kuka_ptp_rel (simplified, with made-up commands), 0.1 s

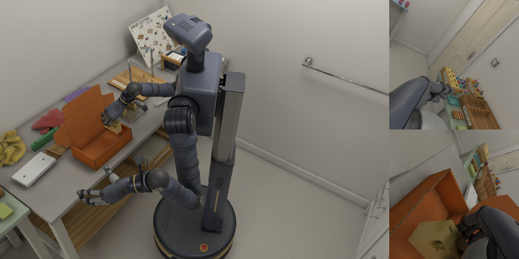R joints 17 22 -39 122 20 -75 -27, 472 -60 140, 44 -19 -88, 38 92 -1, 29, tips 15 26 124, 20 69 125, 4 69 125, -13 69 122, -28 65 109. L joints -15 20 83 140 73 -81 70, 311 492 413, 87 -42 -25, -41 -91 7, 96, tips 15 12 123, 21 -106 124, 4 -106 125, -13 -107 122, -28 -104 102. Torso joints 799. Base. Camera -74 1093 1312, 7 -71 -70, -99 -14 4

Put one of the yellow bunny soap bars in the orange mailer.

R: PTP_REL {A1 0.05, A2 -0.13, A3 -0.16, A4 -0.32, A5 -0.15, A6 0.20, A7 0.02}
R: GRIP(13.7)
L: PTP_REL {A1 0.02, A2 0.01, A3 -0.07, A4 -0.09, A5 -0.05, A6 0.03, A7 -0.06}
